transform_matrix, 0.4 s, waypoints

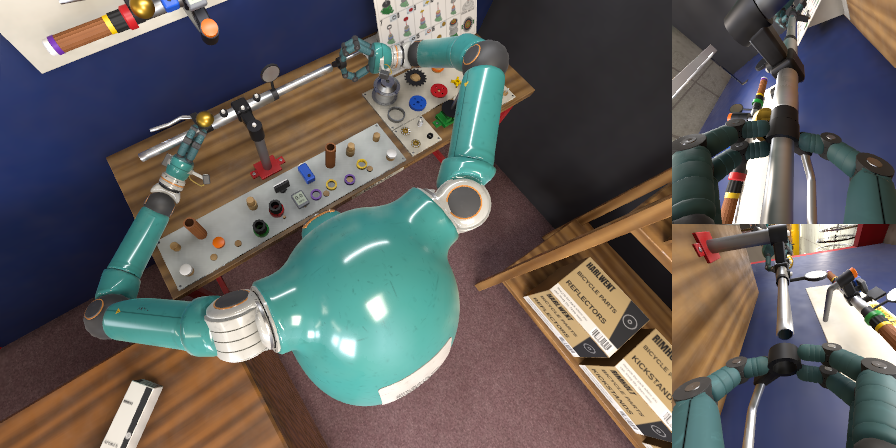R 571 -310 179, 42 91 -3, 8 0 100, 25, tips 0 -22 129, 12 21 130, -12 20 130. L 569 118 184, 41 -83 37, 63 -4 -78, 25, tips 0 21 129, 12 -21 130, -12 -20 130. Base. Camera -67 134 932, 28 -21 -94, -54 -84 3
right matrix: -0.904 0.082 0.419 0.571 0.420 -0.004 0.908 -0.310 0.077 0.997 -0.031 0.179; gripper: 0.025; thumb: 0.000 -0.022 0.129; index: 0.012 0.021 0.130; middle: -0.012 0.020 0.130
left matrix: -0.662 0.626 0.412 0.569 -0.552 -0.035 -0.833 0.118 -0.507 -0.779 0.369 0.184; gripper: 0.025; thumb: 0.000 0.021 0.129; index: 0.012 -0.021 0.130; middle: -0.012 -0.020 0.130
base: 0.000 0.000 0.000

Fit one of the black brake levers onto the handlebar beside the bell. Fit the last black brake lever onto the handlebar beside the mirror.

right matrix: -0.905 0.082 0.417 0.571 0.418 -0.002 0.908 -0.310 0.075 0.997 -0.033 0.179; gripper: 0.010; thumb: 0.000 -0.010 0.123; index: 0.012 0.009 0.125; middle: -0.012 0.008 0.125
left matrix: -0.660 0.631 0.408 0.568 -0.549 -0.035 -0.835 0.093 -0.513 -0.775 0.370 0.184; gripper: 0.010; thumb: 0.000 0.002 0.119; index: 0.012 -0.004 0.123; middle: -0.012 -0.004 0.123
base: 0.000 0.001 0.002
